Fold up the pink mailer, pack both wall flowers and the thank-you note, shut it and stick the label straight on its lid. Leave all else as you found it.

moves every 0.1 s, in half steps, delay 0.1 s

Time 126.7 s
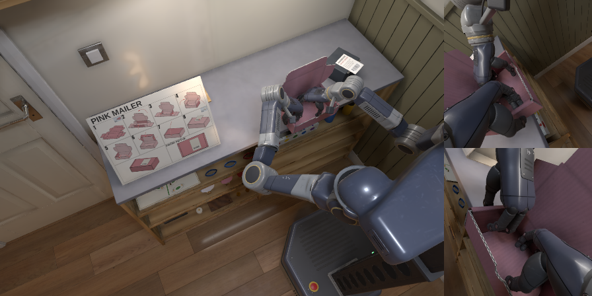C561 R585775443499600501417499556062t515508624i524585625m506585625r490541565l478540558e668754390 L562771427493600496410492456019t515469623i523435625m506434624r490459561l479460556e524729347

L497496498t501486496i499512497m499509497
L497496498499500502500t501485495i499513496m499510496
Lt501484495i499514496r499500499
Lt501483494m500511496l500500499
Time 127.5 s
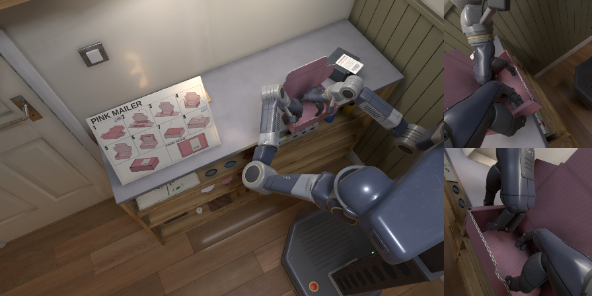C561 R585775443499600501417499556062t515508624i524585625m506585625r490541565l478540558e668754390 L562770427492600496411491456016t515467623i524435626m506435625r490459560l478460554e524729347

Lt502477491i497517494m499514495
L498496499
Lt503477491i498515495r500500499
Lt503477490i498512495m500508496
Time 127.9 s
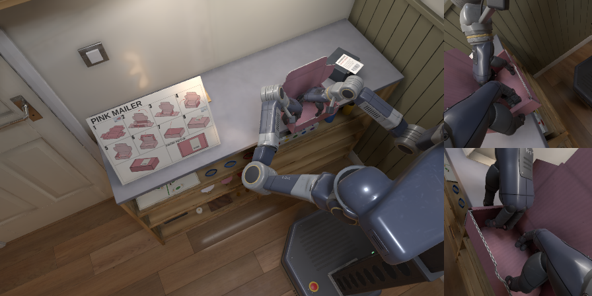C561 R585775443499600501417499556062t515508624i524585625m506585625r490541565l478540558e668754390 L561771426492600496411490456004t515462622i523443624m506442623r490458559l479459553e524729347

Lt503476489i498513495m500509496l500500499
Lt503474488i498515495m499511496r500500499
Lt503473487i498515494m499511495
Lt503471486i498516493m499512494r500499499
Lt504469485i498517493m500513494
Lt504468484i498518493
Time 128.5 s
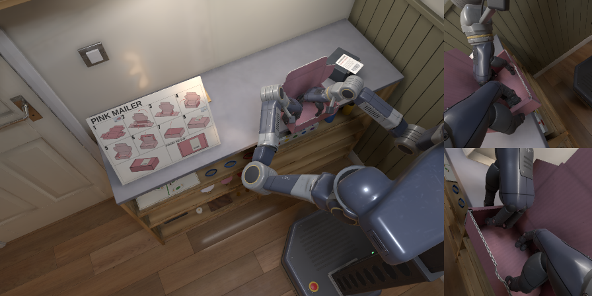C561 R585775443499600501417499556062t515508624i524585625m506585625r490541565l478540558e668754390 L561770426492600496411491456003t515462623i523444624m506443623r490458557l478459552e524729347

Lt504467483i496518492m499514493r500500499l500499499
Lt503466482
hold
hold
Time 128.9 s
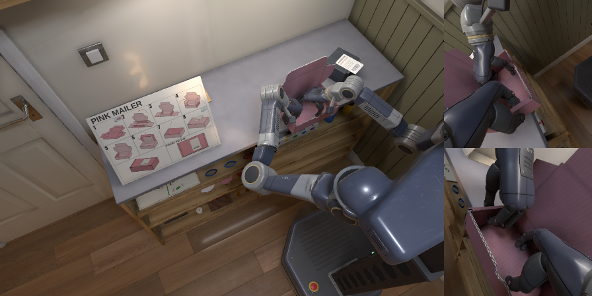C561 R585775443499600501417499556062t515508624i524585625m506585625r490541565l478540558e668754390 L562770426492600496411491456003t515462623i519444625m508444624r490457557l478458551e524729347

L499506502t505465481i501519491
L499512502
L500520500
L500528496t502465481i493515493r500499499
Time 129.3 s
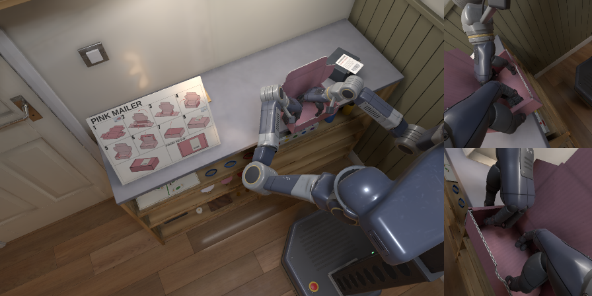C561 R585775443499600501417499556062t515508624i524585625m506585625r490541565l478540558e668753390 L561771427492600497411492456003t518463624i528446624m508445623r490457556l478458551e524729347

L499534495
L499540495t503464480
L498540496i497517492m497513493
hold
